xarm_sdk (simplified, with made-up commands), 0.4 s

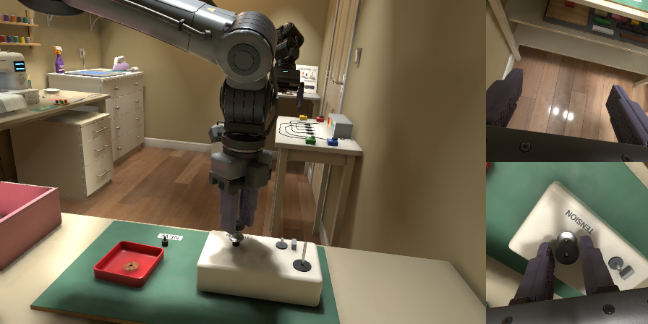R 395 -519 911, 0 1 -100, 64 77 0, 31. L 455 4 1034, 1 -69 -72, -100 -5 3, 94. Base. Camera 441 -1013 1190, -9 94 -33, 99 12 7
right.set_servo_cartesian([394.8, -518.8, 910.6, 179.7, -0.2, 140.0])
right.set_gripper_position(282)
left.set_servo_cartesian([454.9, 3.8, 1034.5, 177.7, -43.9, -85.5])
left.set_gripper_position(850)
base.move(0.0, 0.0, 0.0)

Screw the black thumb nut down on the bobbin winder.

right.set_servo_cartesian([394.9, -518.5, 911.4, 179.7, -0.1, 191.6])
right.set_gripper_position(287)
left.set_servo_cartesian([454.8, 3.8, 1034.4, 177.7, -43.9, -85.5])
base.move(-0.1, -0.2, 0.0)
